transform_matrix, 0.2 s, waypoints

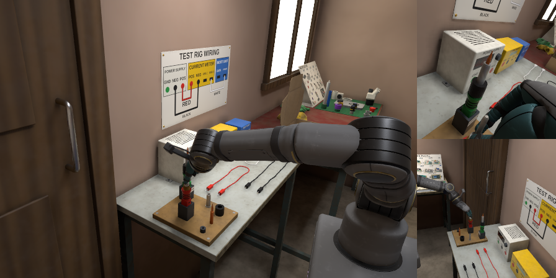R 529 37 140, 42 0 -91, 8 -100 4, 0, tips 13 32 104, 14 47 105, 5 37 58. Base. Camera 206 676 559, 36 -85 -38, -91 -40 5
matrix: 0.905 0.085 0.418 0.529 0.094 -0.996 -0.003 0.037 0.416 0.042 -0.908 0.140; gripper: 0.000; thumb: 0.013 0.032 0.104; index: 0.014 0.047 0.105; middle: 0.005 0.037 0.058
base: 0.000 0.000 0.000

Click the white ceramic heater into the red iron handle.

matrix: 0.904 0.084 0.418 0.528 0.094 -0.996 -0.003 0.036 0.416 0.042 -0.908 0.140; thumb: 0.013 0.031 0.104; index: 0.014 0.048 0.105
